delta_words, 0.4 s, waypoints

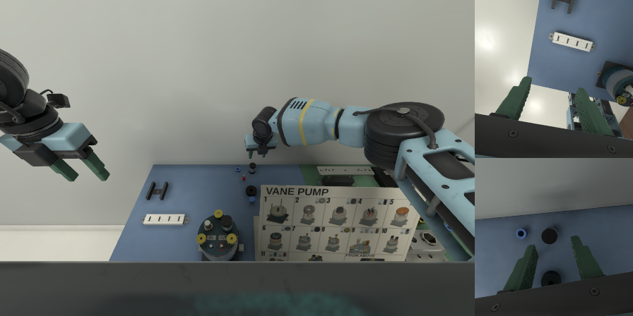R 83 502 506, -4 96 26, 99 0 13, 46. L -331 294 234, 0 100 0, 100 0 2, 60. Base. Head 0 46. Camera 623, 0 72 70, 100 0 0

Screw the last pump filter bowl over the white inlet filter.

R left 12 down 70 away 5 tipaway 1 ccw 1 L right 1 tipaway 0 B500500500
